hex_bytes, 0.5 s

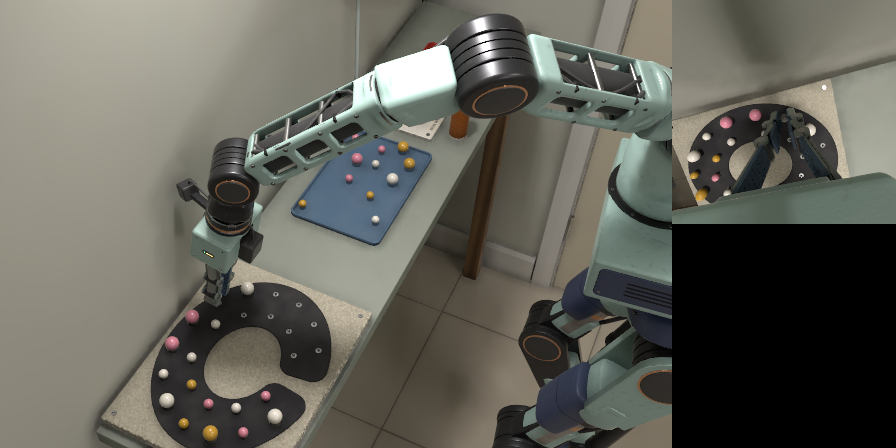R -182 1052 826, -19 98 9, 44 0 90, 12. Base. Camera 1108, 0 74 67, 100 0 0

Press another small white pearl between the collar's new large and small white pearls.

7E57FC86E800800800FFF800800800
